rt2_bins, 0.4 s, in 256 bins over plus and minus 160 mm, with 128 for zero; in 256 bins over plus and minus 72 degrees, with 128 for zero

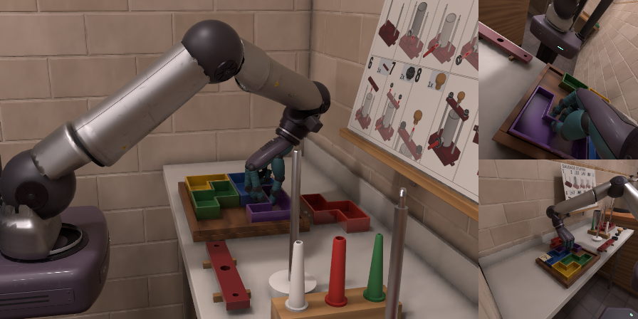R 484 182 41, 5 -10 -99, -100 2 -5, 0, tips 14 37 124, 25 51 125, 2 53 124, -10 35 63, -22 41 51. Base. Camera 238 -846 457, 17 94 -29, 98 -18 0

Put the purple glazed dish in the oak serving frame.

0 129 128 131 128 128 128 208 129 122 128 128 137 128 129 135 129 128 129 129 128 127 130 128 128 128
